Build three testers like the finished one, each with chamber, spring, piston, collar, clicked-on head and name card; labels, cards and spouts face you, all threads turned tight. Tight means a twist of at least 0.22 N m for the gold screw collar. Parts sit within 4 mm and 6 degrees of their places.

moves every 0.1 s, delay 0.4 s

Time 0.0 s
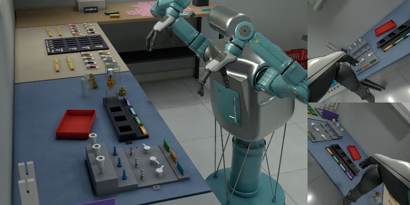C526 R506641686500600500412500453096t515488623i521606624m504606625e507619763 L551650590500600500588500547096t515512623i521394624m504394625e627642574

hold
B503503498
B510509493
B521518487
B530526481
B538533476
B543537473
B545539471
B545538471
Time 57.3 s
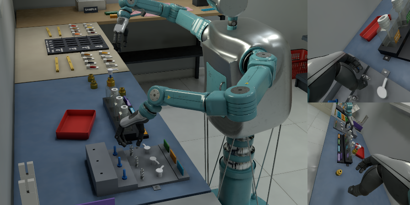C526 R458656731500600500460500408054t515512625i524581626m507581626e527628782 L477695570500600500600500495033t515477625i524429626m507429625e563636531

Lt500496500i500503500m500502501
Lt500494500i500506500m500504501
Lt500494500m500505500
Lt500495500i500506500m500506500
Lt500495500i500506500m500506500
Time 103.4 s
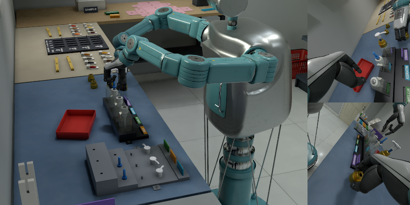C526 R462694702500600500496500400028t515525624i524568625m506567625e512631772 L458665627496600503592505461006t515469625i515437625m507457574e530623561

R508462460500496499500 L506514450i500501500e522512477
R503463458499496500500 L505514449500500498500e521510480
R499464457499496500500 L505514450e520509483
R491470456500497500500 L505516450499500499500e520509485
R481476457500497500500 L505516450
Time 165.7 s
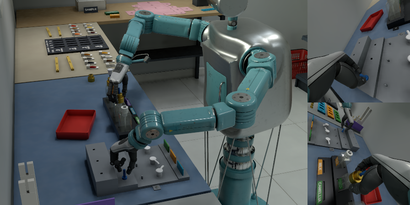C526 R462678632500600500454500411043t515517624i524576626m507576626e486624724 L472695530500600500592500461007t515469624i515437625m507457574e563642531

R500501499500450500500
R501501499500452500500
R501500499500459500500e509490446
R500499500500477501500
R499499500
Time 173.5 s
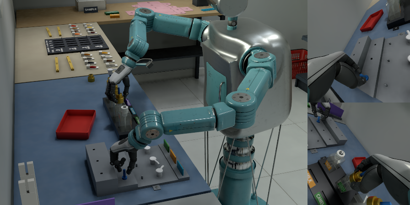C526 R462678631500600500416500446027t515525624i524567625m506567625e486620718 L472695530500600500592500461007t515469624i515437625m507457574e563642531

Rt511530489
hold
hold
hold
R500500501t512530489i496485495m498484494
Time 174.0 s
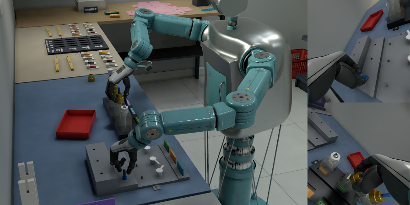C526 R462678631500600500406500466026t510525624i525565625m507568625e486619713 L472695530500600500592500461007t515469624i515437625m507457574e563642531

hold
hold
R500500501500516500500e502493485
R501500501500528500500
R501500500501522500500
Rt514530489
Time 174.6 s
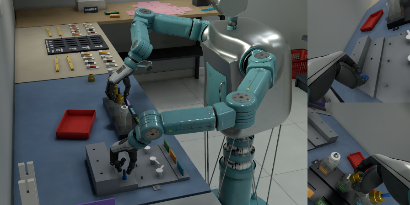C526 R462678631500600500406500465026t512525624i525565625m506567625e486619713 L472695530500600500592500461007t515469624i515437625m507457574e563642531

hold
Rt517530489
R500500501t513523493i497488496m500488495 Lt500498500i500501500
Rt505508499i499496499m500496499 Lt500496500i500504500
R500501501t500499500i500501500m499500500
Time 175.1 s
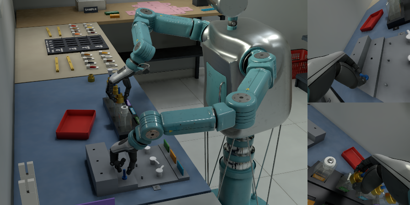C526 R462678631500600500400500491026t509526623i525565625m506568625e487618707 L472696530500600500592500461007t515469624i515437625m507457574e563642531

R500501501t500499500i500501500m499501500 L500500501t500496500i501504500
Rt501499500i500502500m500501500 Lt500497500i501504500
Rt501498500i500502500m500502500 Lt499497500i500504500
R500499500t502495500i499506500m500505500 Li500504500
R500493500t504492500i499511500m500509500 Lt500498499i500502499m500500499
R500486500t505494501i499509500m501506500 Lt501495498i501504498m500500497
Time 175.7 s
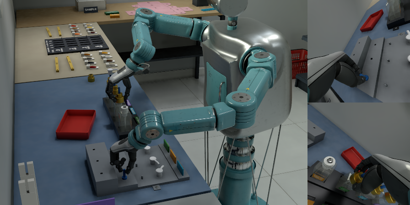C526 R462678632500600500400500491029t508523624i526566625m506569625e487618707 L472695530500600500592500461001t515465624i516441625m507457574e563642531

R500481500t504497501i499504500
R500476500 L500499500t501494499i501505499m500500497
R499469501 L500494500m500500497
R497466506t501501500 L500488501t500497499i500504499m500500497
R492471522e504485523 L500484505m500500497
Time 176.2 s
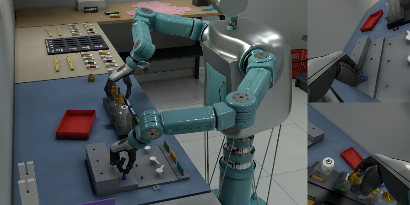C526 R462676632500600500400500492046t512516624i525577625m506578626e487616707 L472695530500600500592500461000t515464624i516444625m507457573e563642531

R485479538e504490538 L500481512500499500500e503489498
R482487547e504497546 L499478527t501496499e504486498
R481492550e505501547 L497476540500498500500e502486499
R481497550500499500500 L497479546500497500500e499488500
R480498550 L497478548500497500500
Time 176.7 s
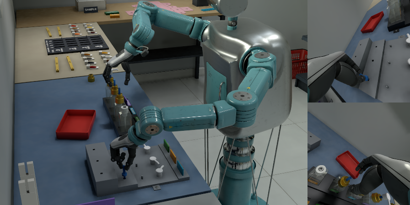C526 R460661636500600500400500492046t515516624i524577625m507578626e489609712 L472691531500600500592500461000t515464624i516444625m507456568e563640531

R481499550 L498479549501497500500
R481500550 L498480550501496500500
R480501549 L497481549501496500500t501495499
R480503549e516508534 L497482550500496500500i501504499
R481504550 L497482550500496500500t501494499
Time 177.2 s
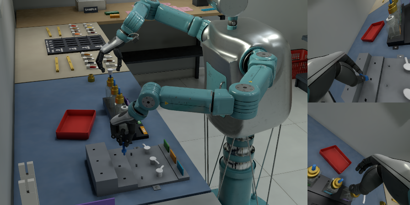C526 R450656662500600500400500491046t515516624i524577625m507578626e492610736 L471679551500600499593500464000t515464624i516444625m507456568e564633530

R481504550 L497482550500497500500e478484515
R481505550500499500500 L497484550501497499500m500499499e476484518
R480506549 L497485550501497499500e476485520
R481507549 L497486550500497500500
R481509549 L498489547500497501500t500497498
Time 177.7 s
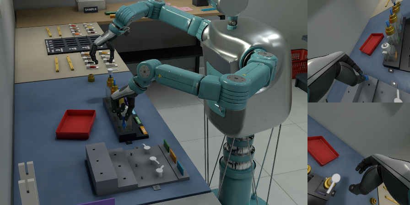C526 R440657688500600500400500491046t515516624i524577625m507578626e499616755 L470669577500600500596500471000t515463624i516444626m507456568e556627535

R481510549 L498495536t500497499
R481511548e509505511 L499501523m500501501
R482512547501499500500 L499502510t501496499i500504499
R482514547
R482519547 L500501500
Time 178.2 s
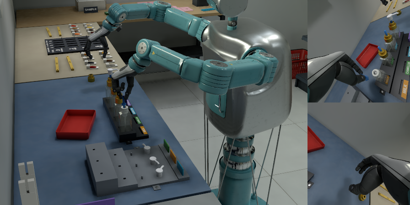C526 R430661715500600500401500490046t515516624i524577625m507578626e507622767 L468662604500600500597500476000t515463624i516443626m507455567e543620546

R482523545500500501500
R485530539
R488537531
R493543518
R497546506e496509497
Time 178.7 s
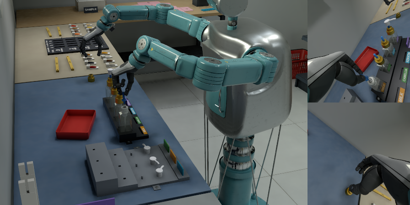C526 R420668740501600500401501489046t515516624i524577625m507578626e510626771 L468662610500600500597500477000t515463624i516444626m507456567e540619549

R500537500e497509498
R500524499e497507498
R500512500
R500503500
hold
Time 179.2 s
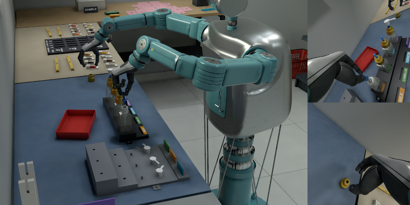C526 R415689754500600500401500488046t515516624i524577625m507578626e509632770 L468662610500600500597500477000t515463624i516444626m507456568e540620549

hold
hold
R500500500
R500503500 L501500499501500501500
R500508500 L502501498503500504500
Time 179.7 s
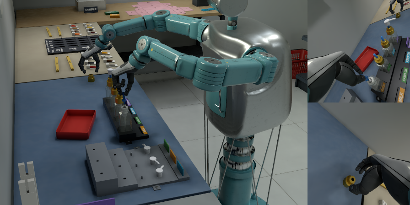C526 R415695753500600500401500489046t515516624i524577625m507578626e508634770 L468662610500600500597500477000t515463624i516444626m507456568e540620549

R500515500 L502503498504500505500
R500520500 L501506498
R500520500 L500509500
R500517500 L500512500
R500512500 L500510500
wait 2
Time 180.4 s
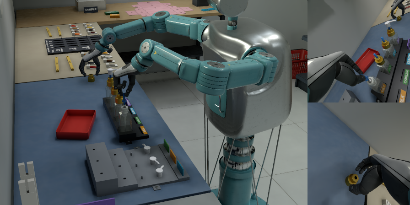C526 R415700754500600500401500489046t515516624i524577625m507578626e508636769 L468663609495600504597506477000t515463624i516444626m507456568e543622546

hold
hold
Rt500505500i500495500m500495500 Lt500498499i500502499
L500499500t500501500i500501500
Rt500505500i500495500m500494500 Li500499500
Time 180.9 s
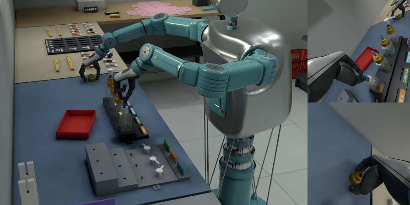C526 R415706754500600500401500489046t515516624i524577625m507578626e507638768 L468667609495600504597506477000t515463624i516444626m507456568e542624546

Rt500504500i500495500m500494500 Lt500501500i500498500
Rt500504500i500495500m500494500 Lt500502500i500497500
Rt500504500i500495500m500494500 L500499500t500503500i499497500
Rt501500500i499500500m500497500 L500494500t500508500i499491500m500500502
Rt501512497i499495499m500495498 L501488499t500513500i499487500m500501503
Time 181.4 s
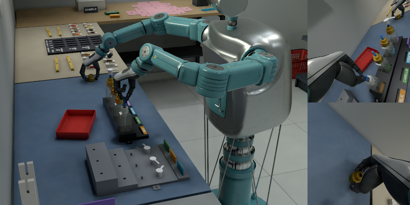C526 R415706754500600500401500489035t515521625i524572625m507572626e507638768 L468667609495600504597506477000t515465624i516443626m507456568e542624546

Rt502524493i499490497m499490496 L504485492t500510500m500501504
R500499500t502528491i499487496m499488494 L509486482
R500492500500499500500t502526492m499488495 L515493470499500499500m500500502e523496481
R500482500500498500500t502527491i498486496m500487494 L521501460m499499502e532500475
R501467500500496500500m500487495 L523507455499500498500e536505474
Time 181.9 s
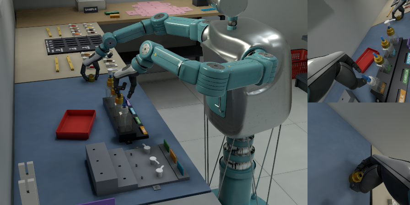C526 R415706754500600500401500489029t515524624i524569625m507567626e507638768 L469663609495600504597506477016t515475624i515431626m507457570e543622546

R500454499500494500500t502528491 L524509455m500499502
R500448499500492500500 L523511456499500498500
R500447499500492500500t502529490i497485496m499486495 L523513456498500498500
R503448493500491500500t503530490 L522514456
R506451483500490499500t503530489m499485494e499483498 L522514457499500498500
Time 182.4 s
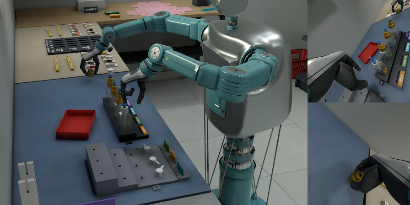C526 R415695754500600500401500484027t515525624i525568625m506567625e508635769 L478662590496600503597504477021t515478624i515427626m506457573e556622536

R510458471500489499500m500485494 L522516458499500498500
R514466462500488500500 L519518462
R516474457500488500500 L514517473499500499500
R517480455500488500500 L508513485
R517485452500487500500 L503507494
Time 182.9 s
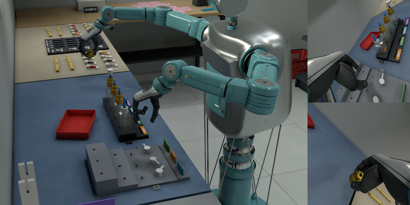C526 R417669749500600500405500468027t515525624i524568625m505567625e509628770 L491669567499600501597501477021t515478624i515427626m507456574e576628526

R518488451500486500500e494492495
R518490450499486499500e493491492
R519492450499486499500 L500500500
R519494449499486500500
R519495450500486500500
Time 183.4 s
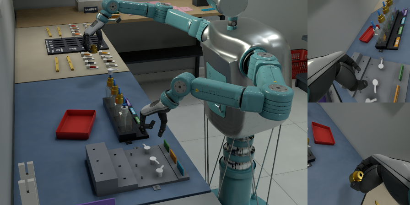C526 R425657725499600501415500447027t515525624i524568625m506567625e509624769 L496676557500600500597500477021t515478624i515427626m507456574e586632524

R519496450500486500500
R519498449500486500500e486493483
R518499449499486500500e485492479
R518499449499486500500e485494477
R519500450500486499500e485496475 Le500497500
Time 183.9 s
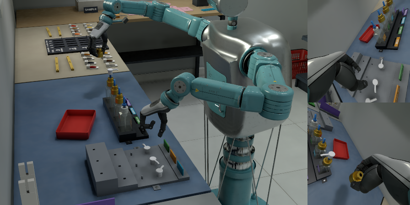C526 R435653698499600500431500427027t515525624i524568625m506567625e504621764 L496676557500600500597500477021t515478624i515427626m507456574e586631524

R519501450500486500500e486496474
R519501450499487500500
R519502450499487500500
R518504449500488500500
R518504449500488500500e488496462
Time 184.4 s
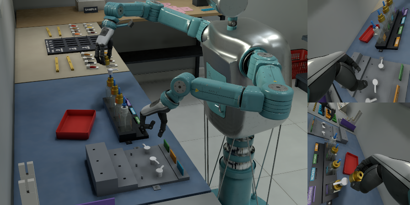C526 R446652671500600500452500412027t515525624i524568625m506567625e497618752 L496676557500600500597500477021t515478624i515427626m507456574e586631524

R519504450499489500500
R519505450499490500500
R519507450500490500500
R518507450500491500500
R518509452499492500500i498484495e498502457
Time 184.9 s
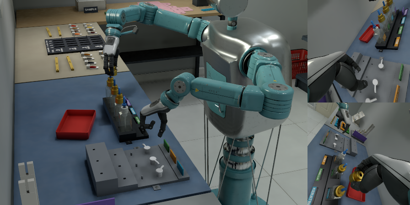C526 R455654644500600500474500403027t515525624i524568625m506567625e489616734 L496676557500600500597500477021t515478624i515427626m507456574e586631524

R517510455499493500500e501502460
R512509466500495500500
R508509479500497500500
R503505491
hold
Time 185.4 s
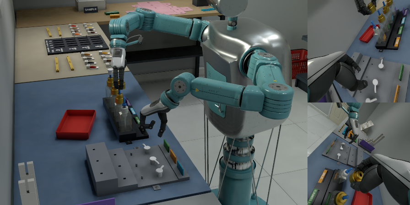C526 R465658618500600500490500400027t515525624i524568625m506567625e486618712 L496676557500600500597500477021t515478624i515427626m507456574e586631524

R500500500499500501500
hold
R500500500500500500500
hold
hold
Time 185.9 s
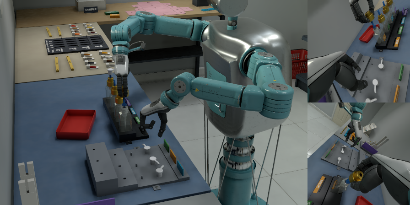C526 R468661610500600500494500400026t515525624i525568625m506567625e487619702 L496676557500600500597500477021t515478624i515427626m507456574e586630524

hold
Lt500504501i501496501m499500504
Lt500514502i502485502m499498520
Lt500525500i505476500m498477541
Lt500527498i504475498m500445544
Lt500520497i507482497m501447527
Lm502465507
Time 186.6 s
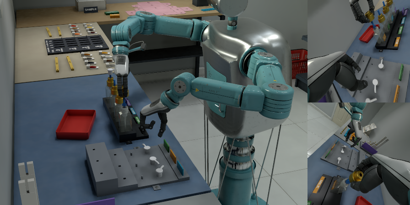C526 R468661610500600499494499400026t515525624i525568625m506567625e487619703 L496676557500600500597500477023t515479625i515426626m506456575e586630524

Lm501483500
hold
hold
R500501500499500499500
R499503500499500498500
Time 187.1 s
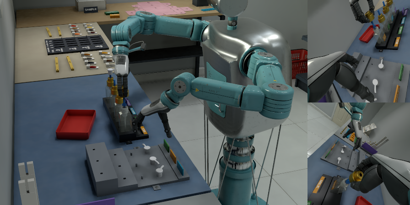C526 R468661610500600499494499400026t515525624i525568625m506567625e487619703 L496676557500600500597500477096t515511623i523395624m506402626e586630524

R499509500
R500515500
R500519500
R500518500
R500514500
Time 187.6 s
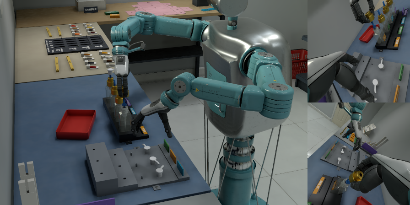C526 R468661610501600499494499400026t515525624i525568625m506567625e487620703 L496676557500600500597500477096t515512623i524394624m506394626e586630524

R500510500
R500508501
R500507501
R500506501i497483495
R500505500
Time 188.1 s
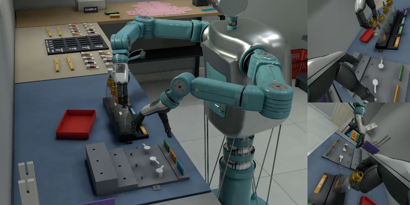C526 R468670610501600499494499400026t515525624i525568625m506567625e486624703 L496676557500600500597500477096t515512623i524394624m506394626e586630524

R500505500
R500506500
R500507500
R500508500e500500500
hold
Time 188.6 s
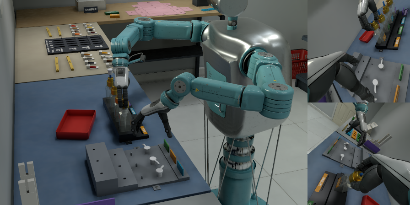C526 R468673610501600499494499400026t515525624i524568625m506567625e486626704 L496676557500600500597500477096t515512623i524394624m506394626e586630524

R501507501
hold
hold
hold
hold
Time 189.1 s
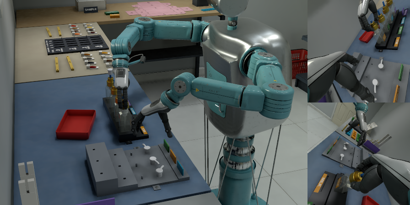C526 R468674610501600497494497400027t515525624i524567625m506566625e486626704 L496676557500600500597500477096t515512623i524394624m506394626e586631524

hold
R500499499
hold
hold
hold
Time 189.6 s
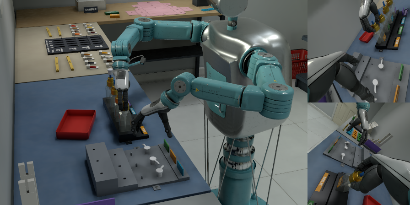C526 R468676610501600499494499400027t515525624i524567625m506566625e486627704 L496676557500600500597500477096t515512623i524394624m506394626e586631524

R500502500 Lt500498501i500506501m500503500
R500503500 L500499500t500492501i500512501m500508499
R500503500 L500497499t500489501i500514500m500511499
R500503500500503500500 L501497497t500487501i500512500m500512500
R500502500500517500500 L501499496i500512500m500513500
R500501501500531500500 L501501495i500513500m500513500
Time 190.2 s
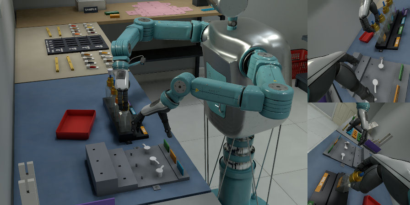C526 R468676610501600499494499400027t515525624i524567625m506566625e486627704 L496676557500600500597500477096t515511623i524399625m506395626e586631524

R501501501500539500500 L502502494t500497498i500512500m500512500
R501501500500543500500e503490493 L502504493t500493499i500512500m500512500
R501501500500545500500e502503485 L502505492t500490500i500505500m500512500
R500501500500549500500 L503507492t500488500i500505500m500506500
R500500500500553500500 L503509491t500489500m500505500
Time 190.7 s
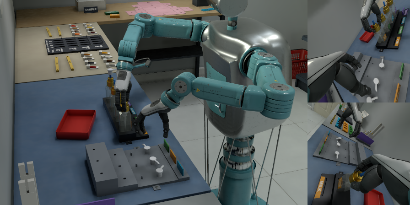C526 R468677610501600498465499406027t514525624i524567625m506566625e486623705 L496675555500600500597500477063t515496625i524421625m506416625e587631524

R501500499500555500500e515493455 L503511489t500489500
R501500499500555500500e517505451 L503511489t501496499i499504499m500504499
R501499499500556500500e519522450 L503511490t501500500i499500500m500501500
R501500500501555500500 L503512490t500499500i500500501
R502501501501538500500 L503512490t500488498i500504499m500504499
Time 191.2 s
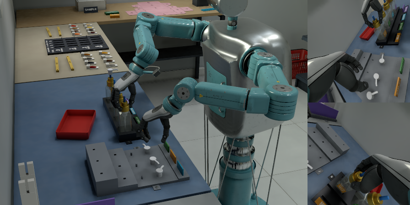C526 R468677610499600498406499467027t514525624i524567625m506566625e489619695 L498679550500600500597500477036t515481624i524430625m506429625e590632524

R503501500501516500500 L503512490t500497500i501500500m501500500
R501500501 L503512492m500499501
L503513492m500498501
L503513492
L502513492
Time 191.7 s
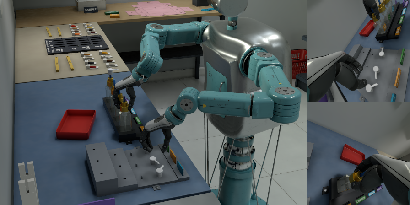C526 R468676610497600499412498548027t514525624i524567625m506566625e499625671 L499685545500600500597500477024t515472623i523434625m506433624e593633524

L502511493
L502510494
L502509496
L501509497
L500507498
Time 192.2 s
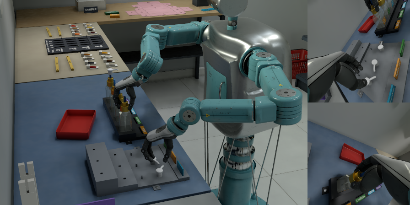C526 R469676610498600500413498549027t514525624i524567625m506566625e499626670 L501692541500600500597500477029t515475624i524431625m506431625e594635524

L500506498
L500504499
L500502500
hold
Rt505530490i497483494m500486494
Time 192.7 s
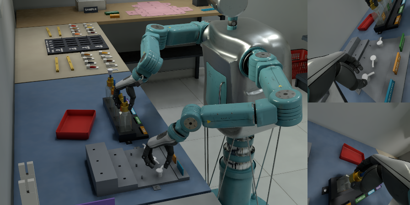C526 R469676610498600500413498549027t514525624i524567625m506566625e499626670 L501696539500600500597500477029t515475624i524431625m506431625e595636524

hold
hold
hold
hold
R499501500
hold
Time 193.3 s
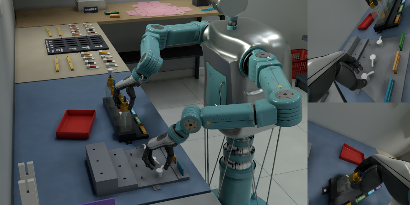C526 R469677610498600500413498549027t515525624i524567625m507566625e499626670 L501697539500600500597500477029t515475624i524431625m506431625e594636524

hold
R500500499
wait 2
Rt504527492i497486496m499488496 L500507500
R500501500t501511498i499494499m500495499 L500514500
Rt500499500i501500500m500501500 L501517500
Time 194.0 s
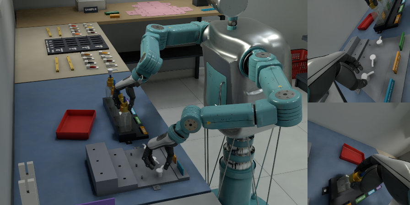C526 R468677610498600500413498549027t515525624i524567625m507566625e499626670 L501697539500600500597500477029t515475624i524431625m506431625e594636524

Ri500501500 L500515500
Rt500499500i500502500m500502500 L500510500
R500501500500497500500t500498500i499502500m500502500
R500500500500480500500t500496500i500504500m500504500
R499500500500462500500t500494500i500508500m500508500
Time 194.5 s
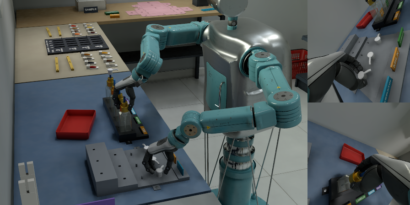C526 R468677610498600500413498549030t515523625i525568626m507568626e499626670 L501702539500600500597500477029t515475624i524431625m506431625e594637524

R500500501500453499500t500496500i500505500m500506500e476502544
R500499501500452499500t501499500
R500499500500452499500
R499500500500451499500
R499500500500451499500
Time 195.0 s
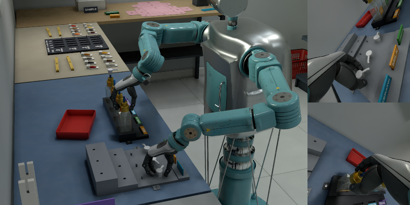C526 R468677610498600499401498514042t515518625i524575626m507574626e495625678 L501704539500600500597500477029t515475624i524431625m506431625e593638524

R499500500500451500500
R499500500500452500500 Li499499500
R499500500500454500500
R499500500500454500500
R499500500500453500500
